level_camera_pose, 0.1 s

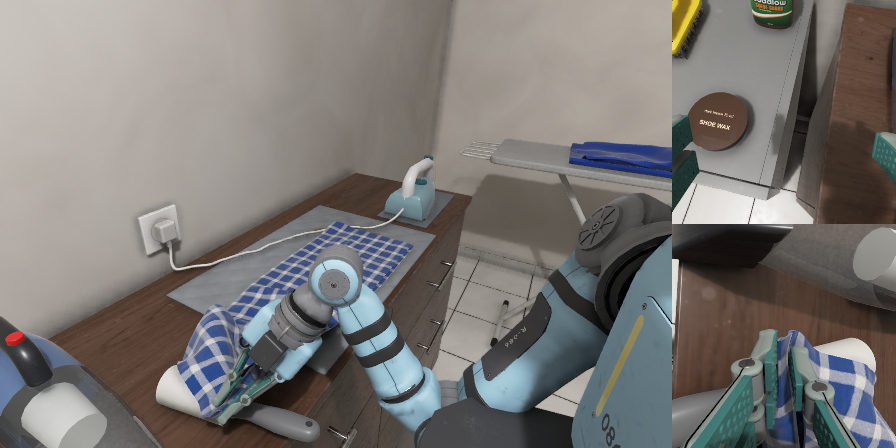R -133 431 351, -60 79 -13, -75 -51 43, 9. L -320 303 76, -65 73 21, 31 0 95, 120. Camera 512, 1 43 90, 100 -2 0
R467608338440579487425449543009 L420576269435573521531500595120

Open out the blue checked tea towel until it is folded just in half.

R467607338439578487425449543029
